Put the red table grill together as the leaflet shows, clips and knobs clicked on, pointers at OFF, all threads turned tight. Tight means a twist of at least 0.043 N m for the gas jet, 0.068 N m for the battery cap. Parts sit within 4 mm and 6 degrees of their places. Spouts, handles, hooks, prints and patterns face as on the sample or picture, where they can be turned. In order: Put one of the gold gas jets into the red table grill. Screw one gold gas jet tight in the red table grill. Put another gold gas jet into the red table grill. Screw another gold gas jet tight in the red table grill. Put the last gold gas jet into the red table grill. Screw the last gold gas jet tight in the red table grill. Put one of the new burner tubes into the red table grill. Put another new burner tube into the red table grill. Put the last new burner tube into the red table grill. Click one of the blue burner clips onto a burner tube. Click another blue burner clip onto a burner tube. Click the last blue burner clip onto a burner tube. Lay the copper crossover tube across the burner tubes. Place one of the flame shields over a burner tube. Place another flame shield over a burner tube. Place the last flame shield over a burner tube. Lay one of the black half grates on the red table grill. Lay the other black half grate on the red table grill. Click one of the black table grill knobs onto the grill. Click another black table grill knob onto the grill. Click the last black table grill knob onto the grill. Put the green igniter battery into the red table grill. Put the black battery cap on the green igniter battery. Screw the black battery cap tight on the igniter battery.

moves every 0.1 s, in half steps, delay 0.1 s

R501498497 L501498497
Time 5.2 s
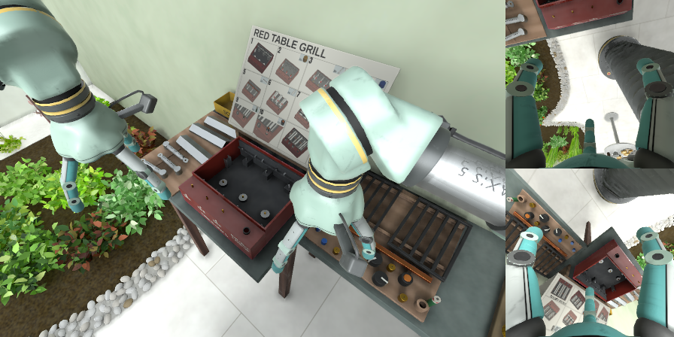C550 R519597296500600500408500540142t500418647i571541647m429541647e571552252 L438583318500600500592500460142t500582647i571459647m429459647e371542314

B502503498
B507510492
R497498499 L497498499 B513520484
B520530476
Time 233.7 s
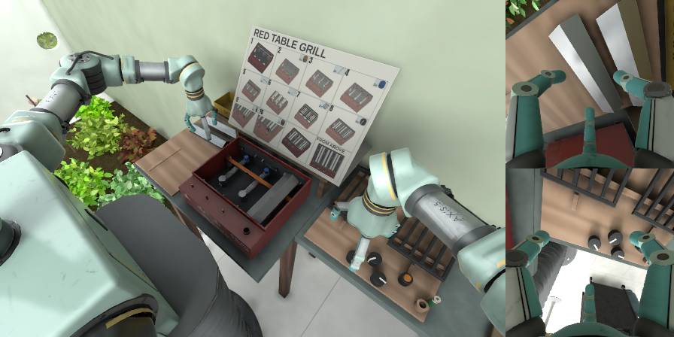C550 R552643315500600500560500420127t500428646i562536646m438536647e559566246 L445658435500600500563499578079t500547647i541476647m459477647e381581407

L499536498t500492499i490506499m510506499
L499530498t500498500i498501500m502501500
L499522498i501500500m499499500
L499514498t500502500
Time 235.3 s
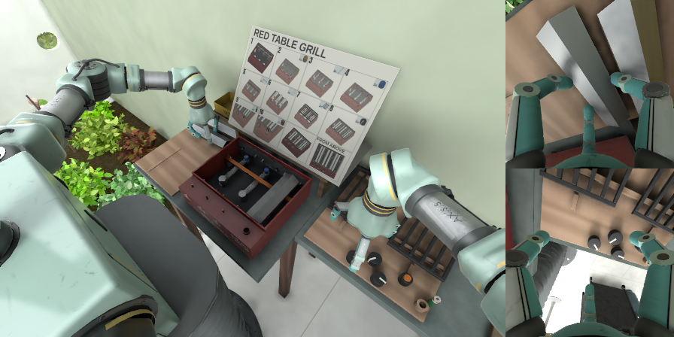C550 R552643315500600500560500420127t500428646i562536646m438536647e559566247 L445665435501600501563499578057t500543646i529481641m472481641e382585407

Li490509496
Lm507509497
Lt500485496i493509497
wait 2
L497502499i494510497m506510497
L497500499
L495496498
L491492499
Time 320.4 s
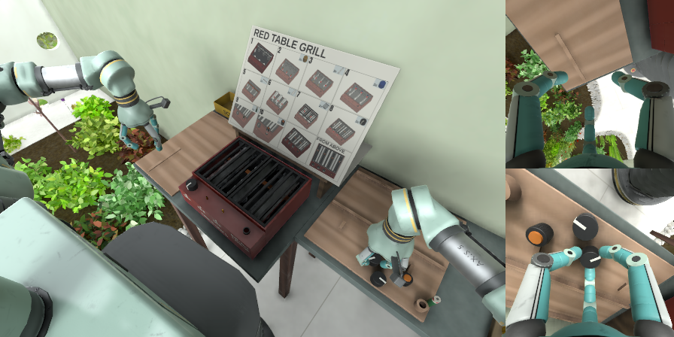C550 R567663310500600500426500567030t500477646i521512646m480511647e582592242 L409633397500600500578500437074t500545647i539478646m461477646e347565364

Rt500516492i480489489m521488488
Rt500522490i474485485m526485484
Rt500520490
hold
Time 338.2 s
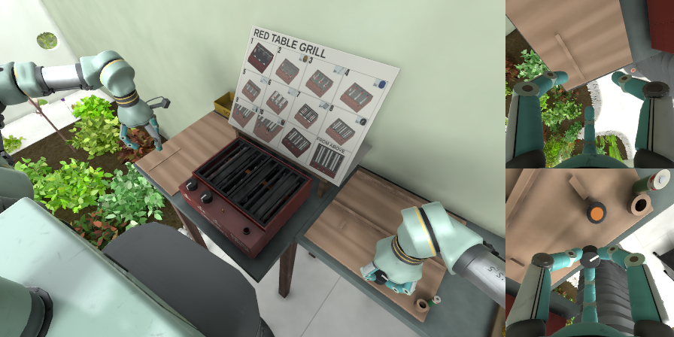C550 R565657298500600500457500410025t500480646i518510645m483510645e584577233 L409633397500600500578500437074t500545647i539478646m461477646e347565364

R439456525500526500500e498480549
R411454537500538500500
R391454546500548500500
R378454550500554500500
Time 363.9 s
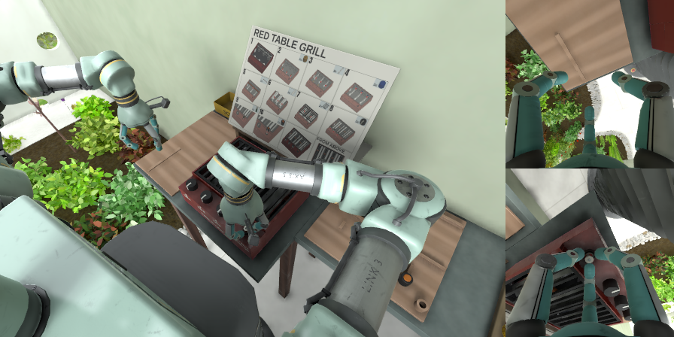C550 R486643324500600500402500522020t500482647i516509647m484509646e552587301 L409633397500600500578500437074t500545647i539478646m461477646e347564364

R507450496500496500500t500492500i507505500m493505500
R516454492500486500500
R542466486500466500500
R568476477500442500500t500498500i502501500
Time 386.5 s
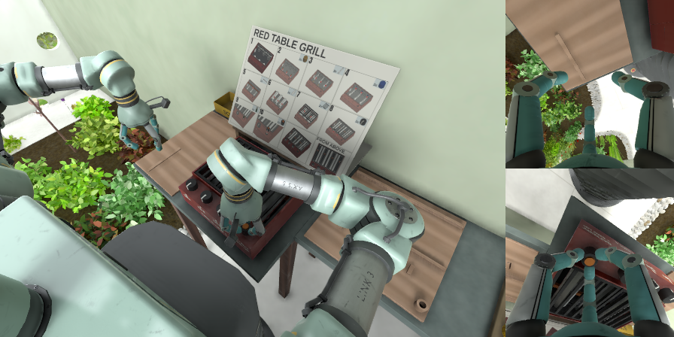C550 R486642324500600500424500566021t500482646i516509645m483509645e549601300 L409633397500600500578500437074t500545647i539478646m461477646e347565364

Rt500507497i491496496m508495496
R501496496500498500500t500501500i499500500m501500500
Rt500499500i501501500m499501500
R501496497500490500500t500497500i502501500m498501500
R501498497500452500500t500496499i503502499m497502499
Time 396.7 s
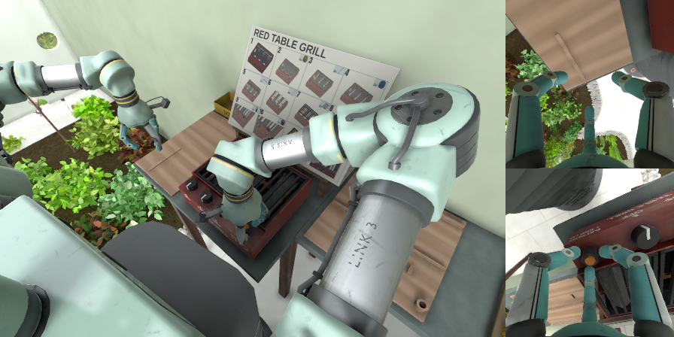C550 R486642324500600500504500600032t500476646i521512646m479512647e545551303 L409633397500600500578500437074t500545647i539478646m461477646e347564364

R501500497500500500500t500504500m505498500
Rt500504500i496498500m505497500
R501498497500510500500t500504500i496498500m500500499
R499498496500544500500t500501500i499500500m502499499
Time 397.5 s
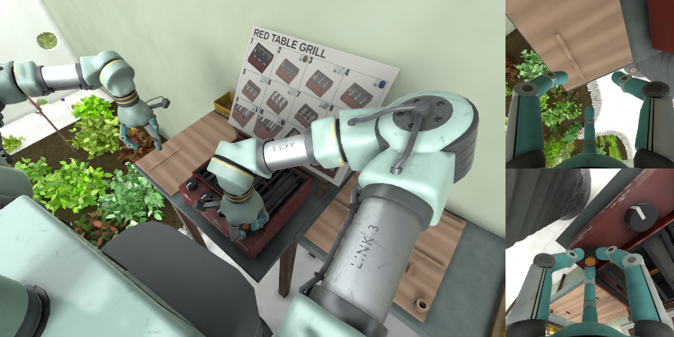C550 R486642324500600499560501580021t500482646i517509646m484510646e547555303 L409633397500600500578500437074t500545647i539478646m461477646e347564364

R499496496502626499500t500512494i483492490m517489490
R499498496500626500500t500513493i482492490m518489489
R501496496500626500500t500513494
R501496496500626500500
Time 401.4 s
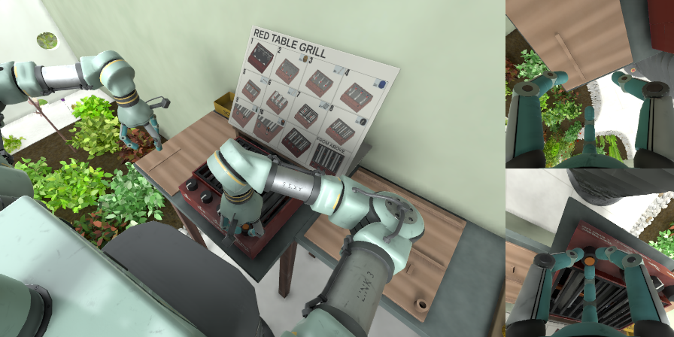C550 R486642324500600500428500569024t500480646i517509647m482510647e549601300 L409633397500600500578500437074t500545647i539478646m461477646e347564364

R501492496500456500500t500497499i503502499m497501499
R501496497500416500500
R501498497500388500500t500498500m497502500
R501498497500378500500t500498501i502501501
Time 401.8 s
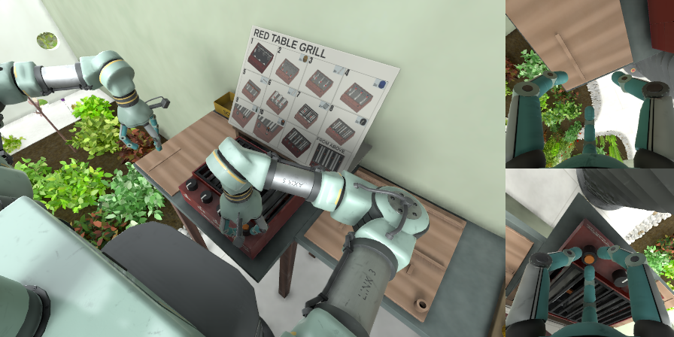C550 R486641324500600500403500525031t500477646i520511646m479512647e550596301 L409633397500600500578500437074t500545647i539478646m461477646e347564364

R501498496500376500500
R501498496500376500500i501501501
R501498496500376500500t500499500
R501498497500376500500
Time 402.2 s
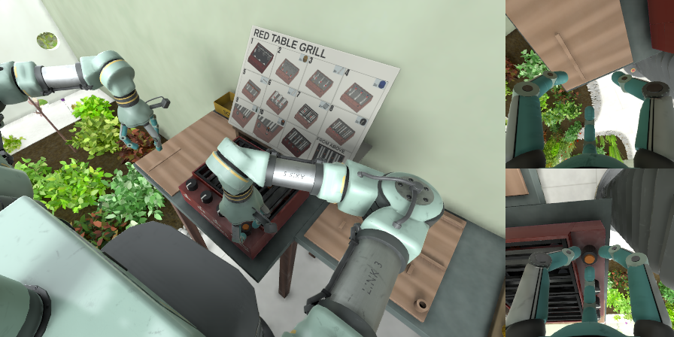C550 R486641324500600500413500451033t500475646i521512647m478512647e552587301 L409633397500600500578500437074t500545647i539478646m461477646e347564364

R499498498500374500500
R499498498500374500500e504464501
R499498498501374502500 Le503502503
R501496497501376502500
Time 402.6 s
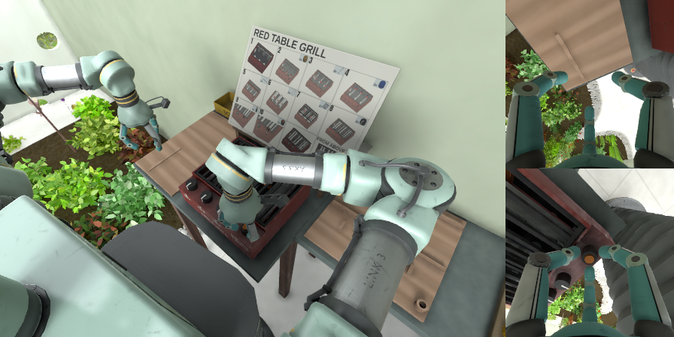C550 R486641324500600500463500407033t500475646i521512647m478512647e552580302 L409633397500600500578500437074t500545647i539478646m461477646e347564364

R501500496500376500500
R501496496500376500500
R499496496500374500500
R501496497500374500500
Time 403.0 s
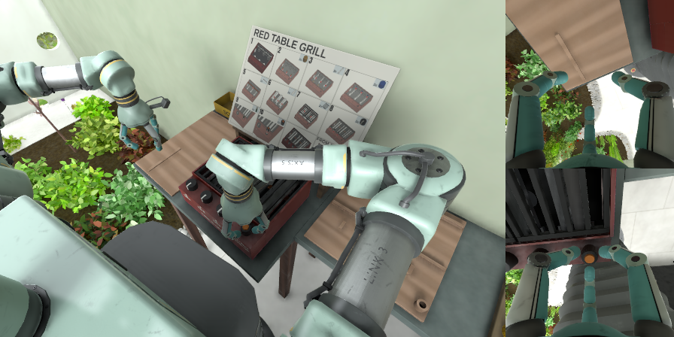C550 R486641324500600500538500407033t500475646i521512647m478512647e551572302 L409633397500600500578500437074t500545647i539478646m461477646e347565364

R501498497500374500500
R501498497500382500500
R501502497501418502500
R501504497501458502500t500504500i496498500m504498500
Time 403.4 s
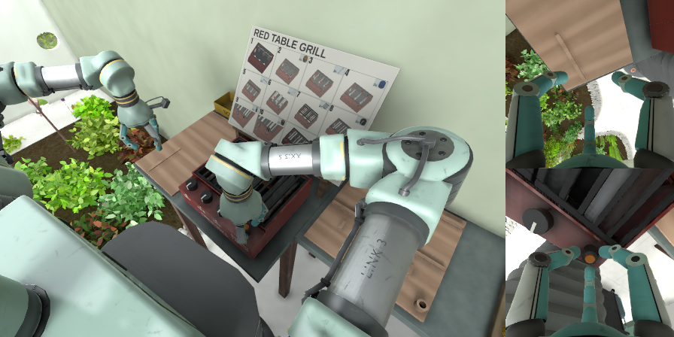C550 R486642324500600500590500456033t500475646i521512647m478512647e550566303 L409633397500600500578500437074t500545647i539478646m461477646e347565364

Rt500505500i495497500m505497500
R501502496i495497500m505497500
R501500497500502500500t500505500i496498500m505497500
R499498496500510500500t500502499i496498498m504498498
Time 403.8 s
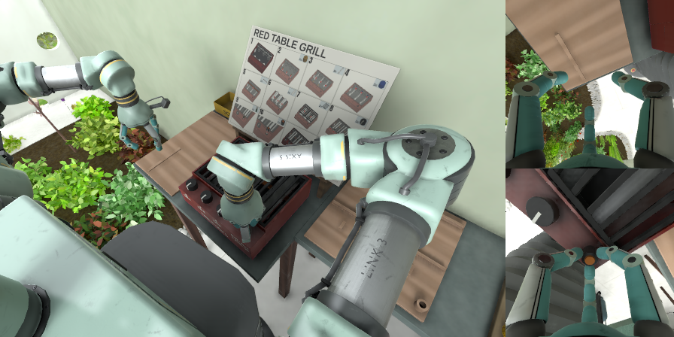C550 R486642324500600500591500458023t500480647i517510647m483510647e550566302 L409633397500600500578500437074t500545647i539478646m461477646e347565364

R499498496500546500500t500506497i491495495m508495495
R499498496500586500500t500509495i486492492m513493492
R501498497500614500500t500510496i484492492m513491493
R501498497500624500500t500510496i483493492m512490493
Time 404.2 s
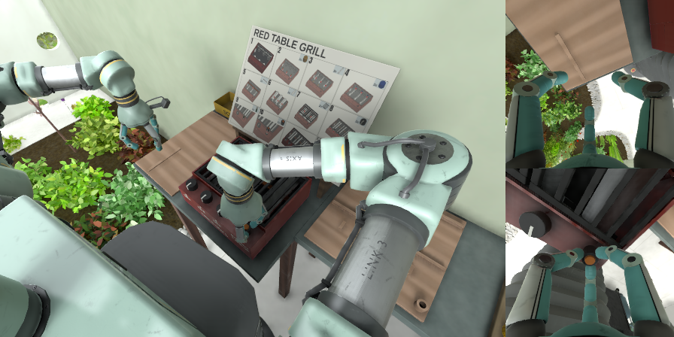C550 R486642324500600500566500425021t500481646i518508646m486511646e551570302 L409633397500600500578500437074t500545647i539478646m461477646e347565364

R501498497500626500500
R501498497499626498500t500512494i480496490m512487492
R501496497499626498500t500513493i477498489m511483491
R501496496500622500500i476502490m509480491
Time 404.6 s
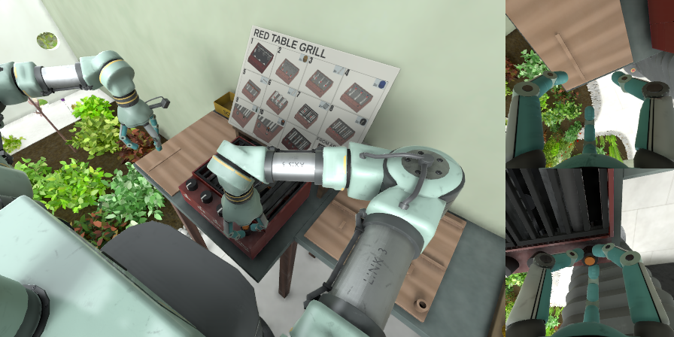C550 R486643324500600500486500401020t500482645i518500645m491516645e552577302 L409633397500600500578500437074t500545647i539478646m461477646e347565364

R501498496500496500500i477505491m507477491
Ri477509492m505474491
Ri478511492m505472490
hold
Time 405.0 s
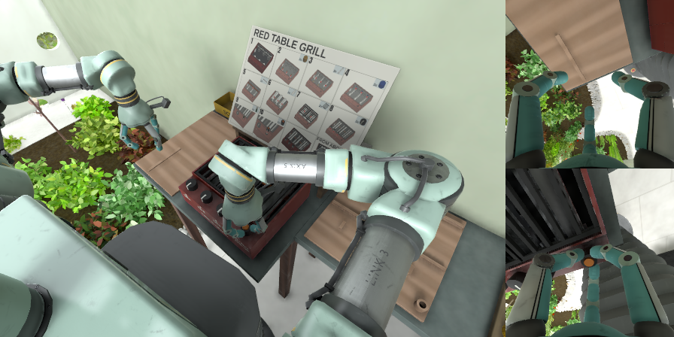C550 R486643324500600500496500400019t500482645i515501645m487515646e552576302 L409633397500600500578500437074t500545647i539478646m461477646e347565364

hold
R499498496
R501496496t501510496i485503494m510483492
Rt500503499i495501499m503494498
Rt500499500i501500500m499500500
Rt500498500i502502500m498501500
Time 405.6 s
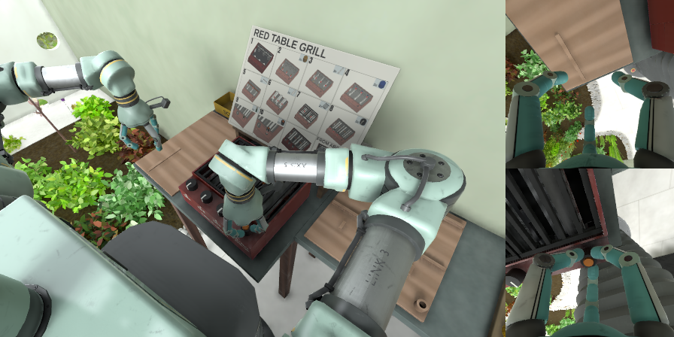C550 R486642324500600499498499400021t500481646i516501645m487515646e552576302 L409633397500600500578500437074t500545647i539478646m461477646e347565364

Rt500497500i502503500m497501500
hold
hold
Ri503504500m497499500
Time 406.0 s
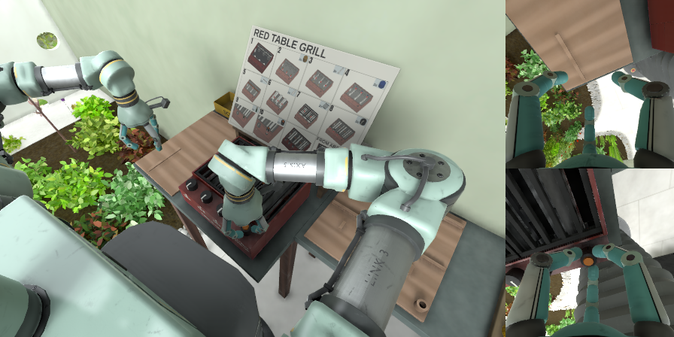C550 R486642324500600499497499400027t500478646i519504645m484516646e552576302 L409633397500600500578500437074t500545647i539478646m461477646e347565364

Rt500499500i503506501m496498500
R501496497i502506501m496497500
R501492497t500498501i501505501
R501488497m498498501
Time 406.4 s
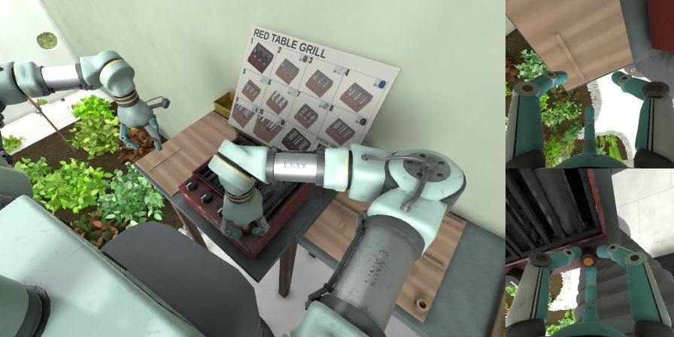C550 R487642324500600499497499400032t500476646i521510646m480513646e552576302 L409633397500600500578500437074t500545647i539478646m461477646e347565364

R499488498
hold
R499494498i500501501
hold
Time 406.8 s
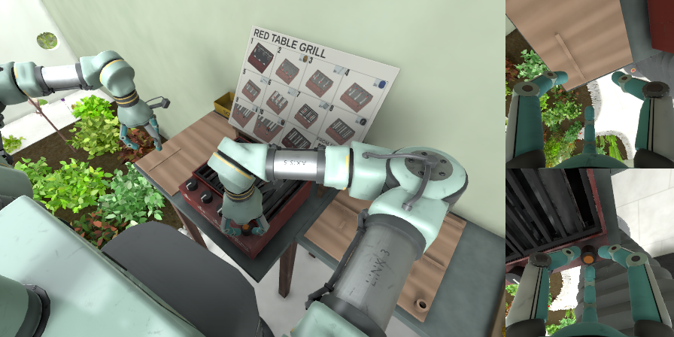C550 R486641324500600499497499400033t500475647i521512646m479513647e552575302 L409633397500600500578500437074t500545647i539478646m461477646e347565364

Ri500501500
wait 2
R501498496
R501490496
R501478496
R503466497t500492500i507504500m493504500
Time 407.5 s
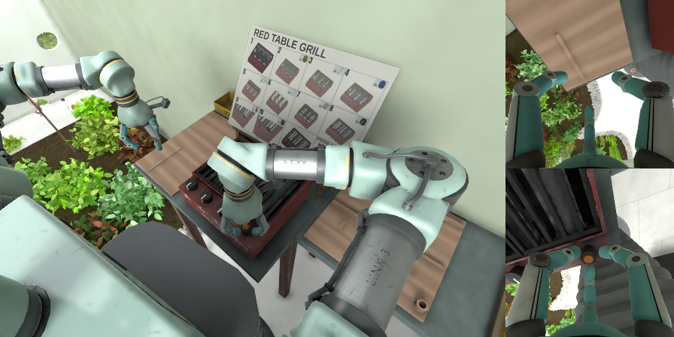C550 R486640324500600499497499400033t500475647i521512646m479512647e552574301 L409633397500600500578500437074t500545647i539478646m461477646e347565364

R509460495t500483500i515508500m486508500
R528462488t500483500i515508500m485508500
R553464482i510506500
R584470473t500496500
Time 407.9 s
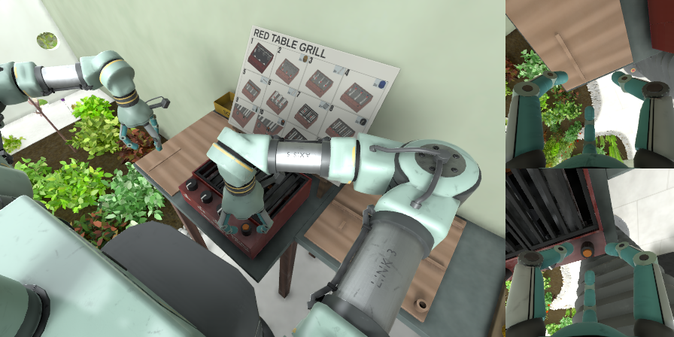C550 R491633322500600499497499400067t500458647i536520647m464520647e556569298 L409633397500600500578500437074t500545647i539478646m461477646e347565364

R611474466
R630480460
R636484458
R626486459
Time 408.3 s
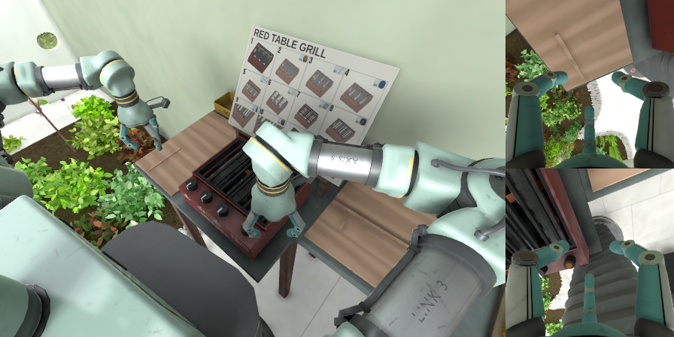C550 R509629318500600500497500400070t500457647i537521647m463521647e571565278 L409633397500600500578500437074t500545647i539478646m461477646e347565364

R609490465
R580492475
R551494483
R526496491
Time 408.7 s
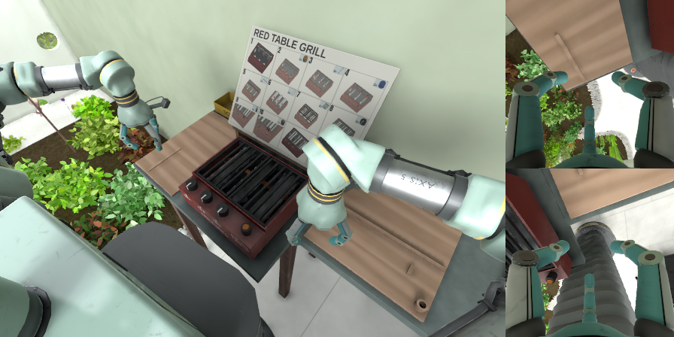C550 R527628312500600500497500400070t500457647i537521646m463521647e578564263 L409633397500600500578500437074t500545647i539478646m461477646e347565364

hold
hold
R499498498502500499500
hold
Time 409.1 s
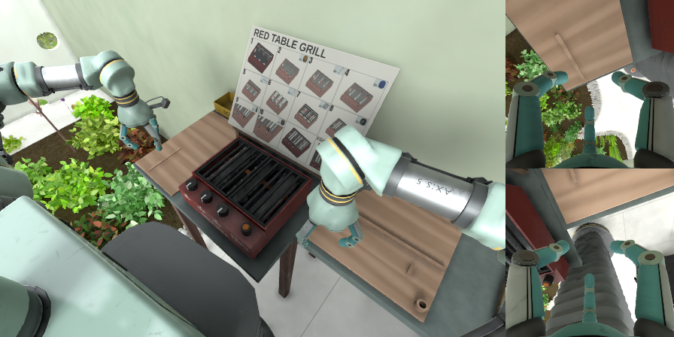C550 R529628312500600500497500400070t500457647i537521646m463521647e578564261 L409633397500600500578500437074t500545647i539478646m461477646e347565364

hold
R501498496
hold
hold
hold
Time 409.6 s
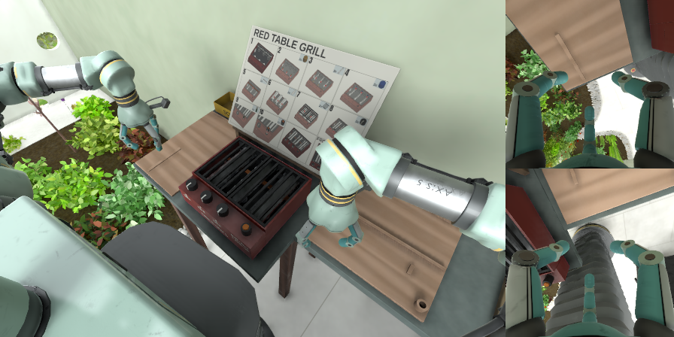C550 R529628312500600500497500400070t500457647i537521646m463521647e578564261 L409633397500600500578500437074t500545647i539478646m461477646e347565364

hold
hold
R499500498
hold
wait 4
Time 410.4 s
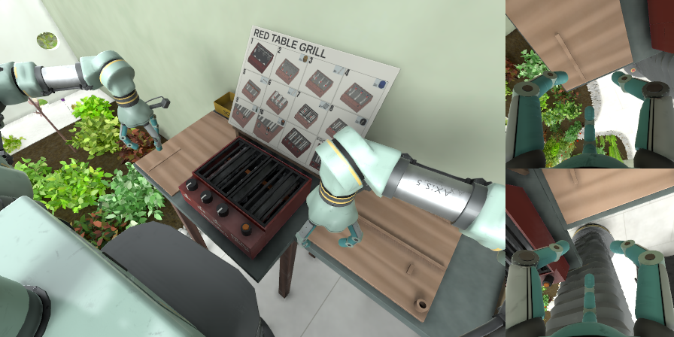C550 R529628312500600500497500400070t500457647i537521646m463521647e578564261 L409633397500600500578500437074t500545647i539478646m461477646e347565364

hold
hold
hold
hold
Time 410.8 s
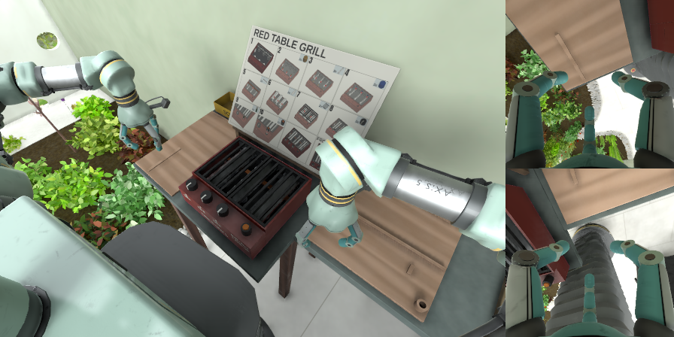C550 R529628312500600500498500400070t500457647i537521647m463521647e578564261 L409633397500600500578500437074t500545647i539478646m461477646e347565364

hold
hold
hold
hold
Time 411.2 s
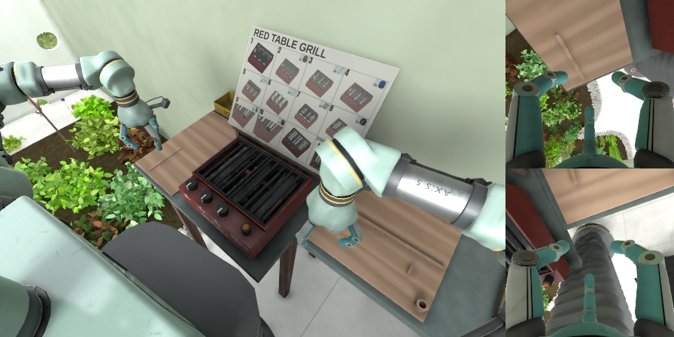C550 R529628312500600500498500400070t500457647i537521647m463521647e578564261 L409633397500600500578500437074t500545647i539478646m461477646e347565364

done
